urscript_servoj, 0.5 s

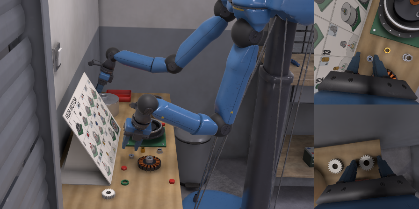R joints 15 33 66 7 -78 162, 689 -356 16, 37 2 -93, 5 -100 0, 59. L joints 18 5 114 22 -107 87, 489 264 53, 28 -29 -91, -96 -15 -24, 38. Torso joints 632. Base. Camera 434 1633 838, -3 -91 -41, -100 2 3
servoj([0.2679, 0.5696, 1.1588, 0.1176, -1.3680, 2.8233]) # right
rq_move(94) # right
servoj([0.3166, 0.0886, 1.9816, 0.3910, -1.8600, 1.5190]) # left
rq_move(151) # left
set_torso([0.632])
set_base([0.000, 0.000, 0.0000])

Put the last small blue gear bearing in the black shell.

servoj([0.2675, 0.5711, 1.1513, 0.1179, -1.3610, 2.8232]) # right
servoj([0.3468, 0.0823, 1.9508, 0.4281, -1.8491, 2.0651]) # left
set_base([0.000, 0.000, -0.0003])
